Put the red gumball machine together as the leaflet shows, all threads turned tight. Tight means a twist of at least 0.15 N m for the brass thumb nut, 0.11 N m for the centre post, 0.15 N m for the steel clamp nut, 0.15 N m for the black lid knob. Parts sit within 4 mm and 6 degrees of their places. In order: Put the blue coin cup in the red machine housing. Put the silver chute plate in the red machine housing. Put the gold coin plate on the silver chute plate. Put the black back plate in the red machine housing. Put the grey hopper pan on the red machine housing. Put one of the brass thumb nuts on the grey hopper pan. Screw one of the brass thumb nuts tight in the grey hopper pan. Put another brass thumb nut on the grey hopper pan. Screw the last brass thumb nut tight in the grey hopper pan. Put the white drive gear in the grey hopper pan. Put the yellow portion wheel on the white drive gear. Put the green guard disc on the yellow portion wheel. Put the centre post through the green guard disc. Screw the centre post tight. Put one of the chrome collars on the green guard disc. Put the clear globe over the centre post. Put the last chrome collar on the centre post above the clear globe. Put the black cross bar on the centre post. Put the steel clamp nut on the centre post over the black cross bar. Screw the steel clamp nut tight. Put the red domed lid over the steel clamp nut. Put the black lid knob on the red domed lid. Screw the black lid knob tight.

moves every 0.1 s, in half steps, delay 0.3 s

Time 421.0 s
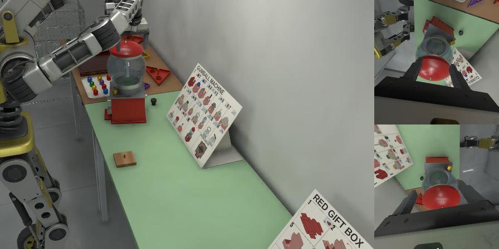C533 R456662637493598519409501458101e445617557 L438661684513593467589503545057e363632703

R505528399496458491500 L495494485508444521500e502476491
R505528399496458493500 L495494485508442519500
R505526399496458493500e505510409 L495494485507442517500
R505528399495458493500 L493494485509442516500
R503526400495458493500 L493494485509440515500
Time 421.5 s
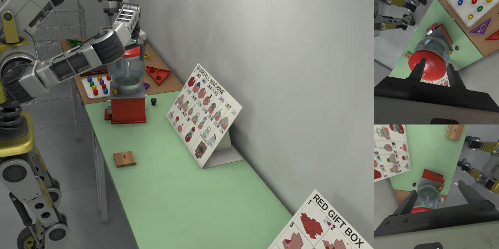C533 R458669610495599514432507427101e452619531 L437659680509597479554513583052e364627701

R504528397495458495500 L495494485511440512500
R504528397495458495500 L495494485511442512500
R505528399495458495500 L495494487510446510500
R505526399495458495500 L496496489509452506500e506480489
R505526399495458495500 L496496491509458504500e504478489
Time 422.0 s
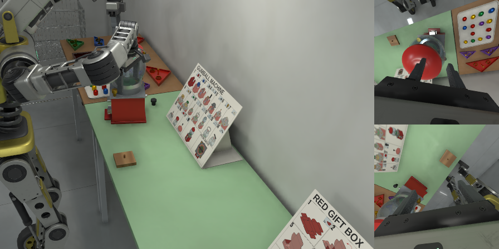C533 R459676582497600509466507406101e450625506 L435657676503600492499508600052e366622698

R505526399495458495500 L496496491507468503500
R505526401495458497500 L498498492505478503500
R503526404495460497500 L500498498502488502500
R503524410495462497500
R503520424495468497500
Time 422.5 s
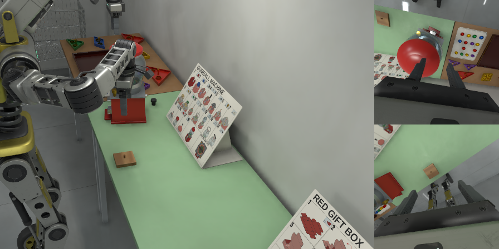C533 R460684554498600504506504400101e440635483 L434656673500600500465500594052e368617696

R504516436496472499500 L500500500500500500500
R503514453496478499500
R501510465496486499500
R500504482498492500500
R499500496500498500500
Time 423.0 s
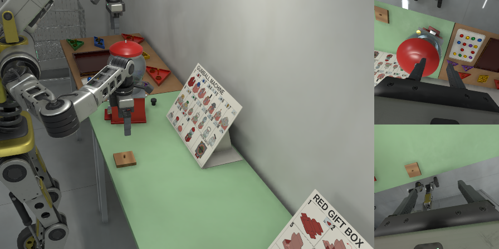C533 R461689535500600501534501406101e428642471 L434656673500600500463500593052e368617696

R500500500
hold
hold
hold
R502500502
R502498502
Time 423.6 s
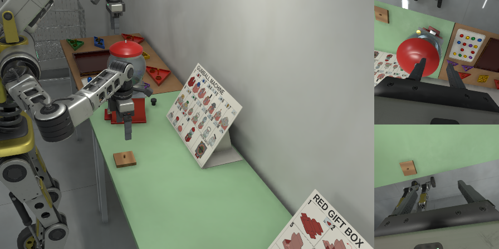C533 R461690532500600500537500407101e426643469 L434656673500600500463500593052e368617696

hold
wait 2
B504500500
B515500500
B529500500
B542500500
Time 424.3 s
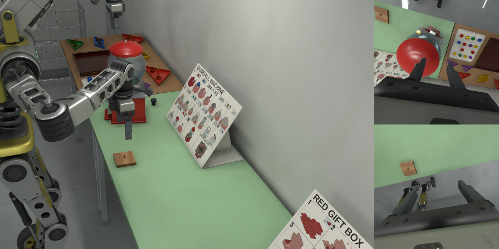C533 R461689532500600500537500407101e427643470 L434656673500600500463500593052e368617696

B552500500
B557500500
B557500500
B553500500
B545500500
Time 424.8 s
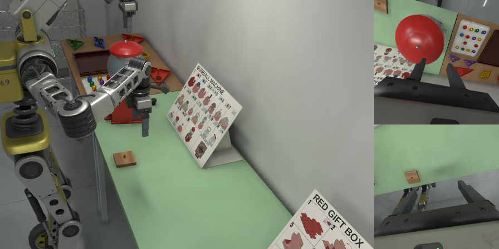C533 R480689540500600500537500407101e449643479 L453656681501600500463500593052e390617705

B533500500
B518500500
hold
hold
hold
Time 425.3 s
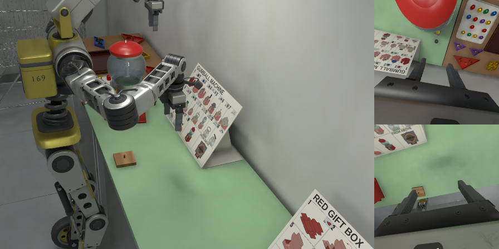C533 R504690549500600500537500407101e469643487 L477656691500600500463500593052e410617713

hold
hold
hold
hold
L500522500
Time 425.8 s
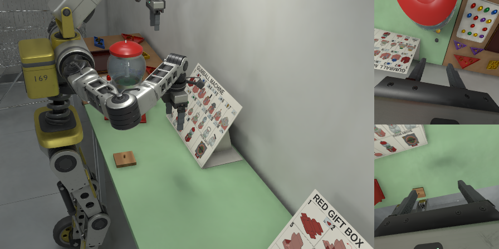C533 R503690549500600500537500407101e469643487 L476656690500600500463500593052e410617712

L500548500
L498572500
L498590500
L500600500
L500606500
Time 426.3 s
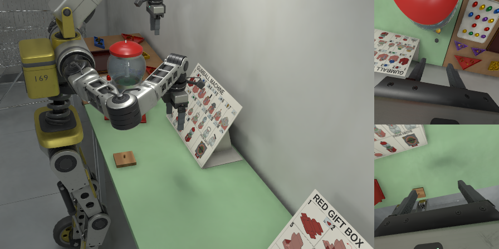C533 R503689549500600500537500407101e469643487 L476665690500600500463500593052e409621715

L500608500e504534509
L498608500
L498606500
L498608500
L500608500
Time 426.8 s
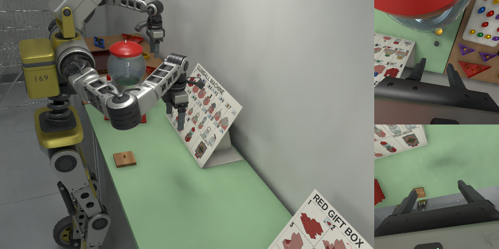C533 R503689549500600500537500407101e469643487 L476694690500600500463500593052e410631718

L500606498
L500602498e520536496
L498596500e521536494
L500582502e517536495
L500566500e517530493
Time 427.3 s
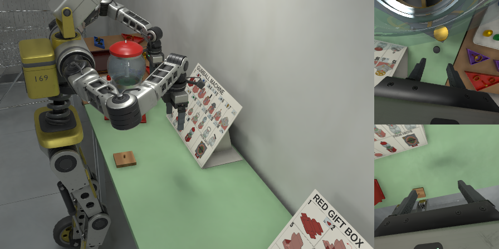C533 R503689549500600500537500407101e469643487 L476724690500600500463500593052e415643718

L500550500
L500534500
L500518500
hold
L500500500
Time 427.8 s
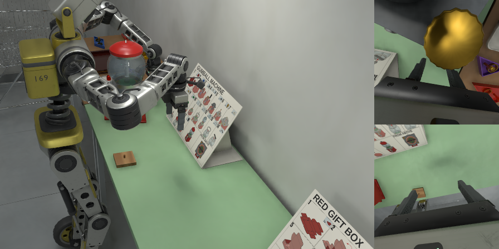C533 R503690549500600500537500407101e469643487 L476741690500600500463500593052e419650716

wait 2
L500516500498500500500
L502532500
L502538500
L500536500
L498532500
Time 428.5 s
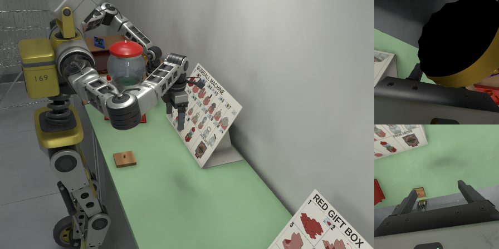C533 R503689549500600500537500407101e469643487 L476744690500600500463500593052e420653716

L500522500
L500510500
L500502500
hold
hold
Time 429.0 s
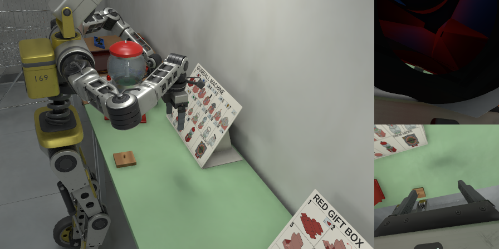C533 R503689549500600500537500407101e469643487 L476752690500600499463501593052e421657715

L500500500500500500460
L500500500500500500460
L500500500500500500460
L500500500500500500490
L500500500500500500490
L500500500500500500490
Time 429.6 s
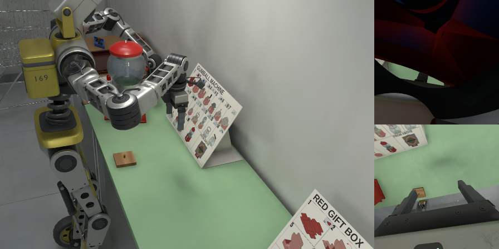C533 R503689549500600500537500407101e469643487 L476752690500600500463500593028e421657715

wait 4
L500478500
L500454500
L502428500
Re500502500 L500410500e482452512
L500398500e478444511
L498392498
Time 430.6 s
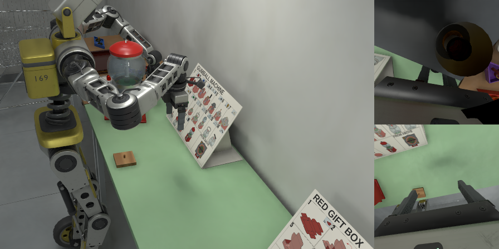C533 R503689549500600500537500407101e469643487 L476743690500600500463501593028e419652716

L495390497500496502500
L493390495500492502500
L490392492500488502500
L487392486498482500500
L482394481498476500500e477456498
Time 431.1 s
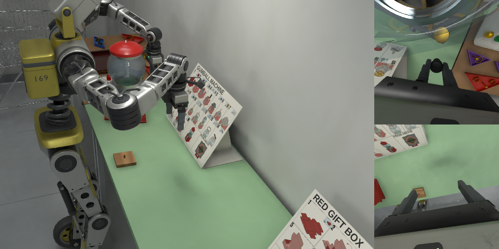C533 R503689549500600500537500407101e469643487 L475713690500600500460500592028e412639719

L478394480500470502500e480450494
L477396478500468502500
L477396476500468502500
L475396476500466500500
L473400475500462500500
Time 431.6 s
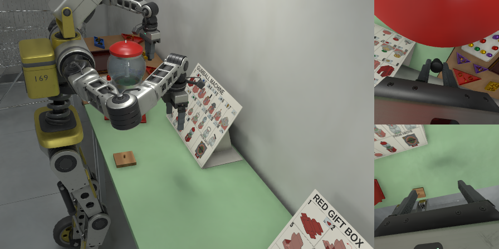C533 R503690549500600500537500407101e469643487 L470684685500600499439500580028e406627718

L463414469500454502500
L457430460500444502500e479458486
L453446456500438500500e475460487
L453458456498436500500e475466487
L455468458498438500500
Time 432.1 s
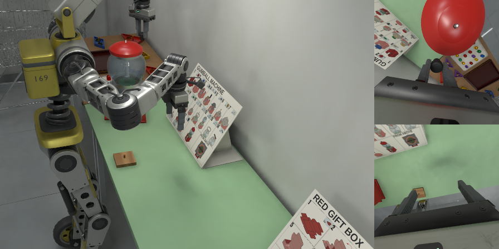C533 R503689549500600500537500407101e469643487 L461658676500600500413500548028e401615715

L458472461500444502500
L465476468500452502500
L473484475498462500500
L485502485498478500500
L495516495
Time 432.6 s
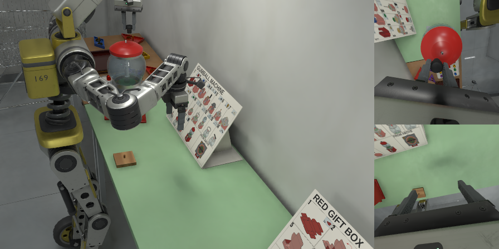C533 R503689549500600500537500407101e469643487 L449649665500600500400500496028e395607711

L498516498500498500500
L500506500
hold
hold
hold
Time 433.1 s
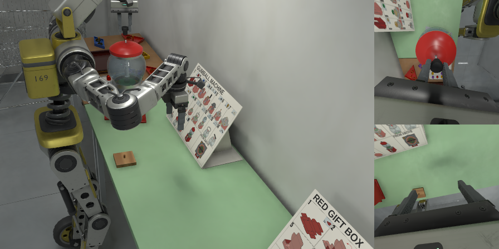C533 R503689549500600500537500407101e469643487 L447651663500600500401500486028e394607711

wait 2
L500502500
L502504500
L502508502502500500500
L502510502
L500510500
L498510500
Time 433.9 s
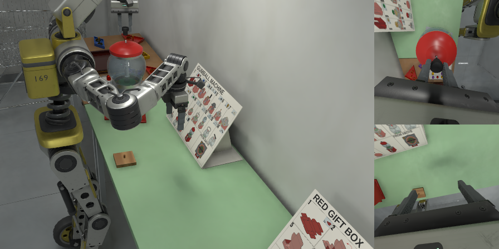C533 R503689549500600500537500407101e469643487 L447652663500600500401500486028e394607711

L500510500
L500510500
L500510500
L500510500
L500512500
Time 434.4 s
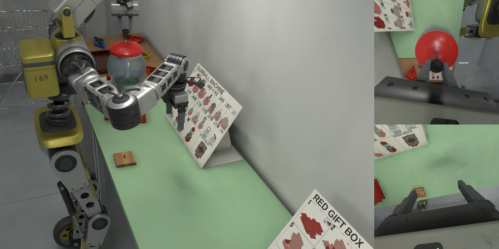C533 R503689549500600500537500407101e469643487 L447655663500600500401500486028e394608712

L500512500
L500510500
L500510500
L500510500
L500510500
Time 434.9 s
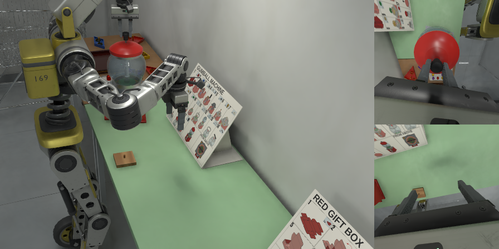C533 R503689549500600500537500407101e469643487 L447658663500600501401500486028e395609712

L500508500
L500500500
hold
hold
hold
hold
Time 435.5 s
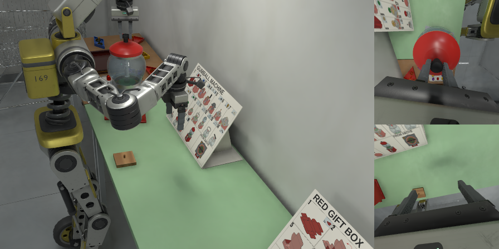C533 R503689549500600500537500407101e469643487 L447659663500600500401500486028e395610713

hold
L500500500500546500500
L500500500500592500500
L500500500500608502500
L500500500500610502500e512516508
L500500500500610502500
L500502500502610502500
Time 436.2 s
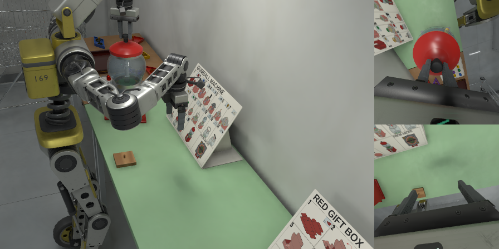C533 R503689549500600500537500407101e469643487 L447659663500600500408500539028e397614715

L500502500502610502500
L500502500502610502500e511514504
L500500500502610502500
L500500500502610502500
L500500500502610500500e513514504
